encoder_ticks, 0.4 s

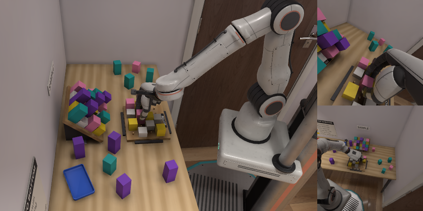R joints -25 9 127 -70 62 118, 537 58 72, 16 2 -99, 34 -94 3, 34, tips 21 38 177, 34 93 178, 9 94 178, -14 61 79, -31 60 72. Torso joints 457. Base. Camera 381 932 892, 8 -75 -66, -97 -20 12
1768,2150,3494,1255,2750,3389,34,21,38,177,34,93,178,9,94,178,-14,61,79,-31,60,72,457,0,0,2048

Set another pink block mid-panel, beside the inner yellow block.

1768,2150,3494,1254,2750,3389,42,21,34,176,34,98,177,9,97,178,-14,60,81,-30,58,75,457,0,0,2048
